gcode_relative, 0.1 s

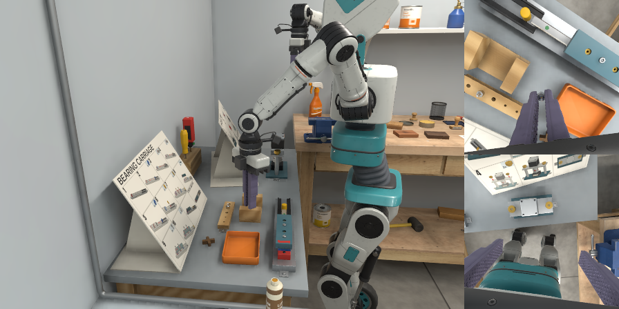R 302 -38 387, 0 0 -100, 0 -100 0, 128. L 313 513 96, 0 0 -100, -81 59 0, 12. Base. Camera -16 1461 623, 35 -87 -34, -93 -37 -2

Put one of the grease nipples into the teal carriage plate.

T2 G91 G1 X-8.6 Y4.6 Z0.3 A0.0 B0.2 C8.4 S0.0
